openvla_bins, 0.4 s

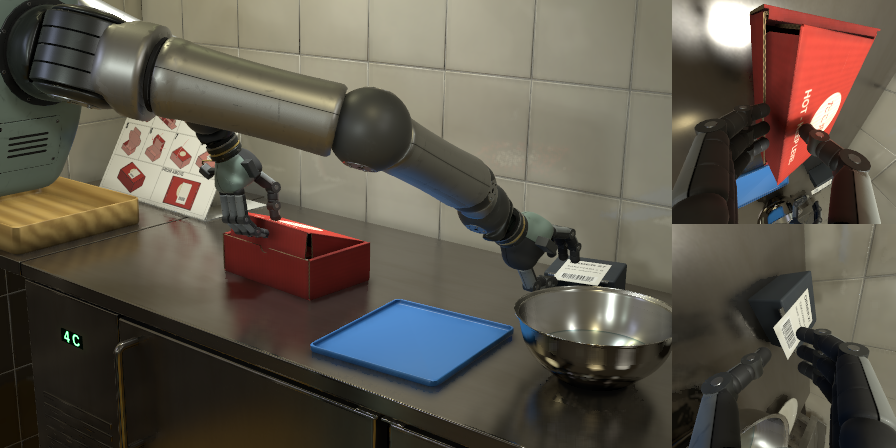R 357 69 1651, 60 40 69, 42 -89 15, 29, tips 0 -24 145, 23 23 147, 0 23 147, -23 23 146. L -132 -4 1862, 41 82 40, 62 -57 53, 33, tips 0 27 145, 23 -25 146, 0 -24 146, -23 -24 146. Base. Camera 632, 0 -96 -28

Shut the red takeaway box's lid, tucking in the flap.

128 128 128 128 128 128 58 128 128 128 128 128 128 128 128 128 128 128 128 123 136 125 96 118 162 73 128 133 129 128 127 128 128 126 128 128 126 128 128 128 128
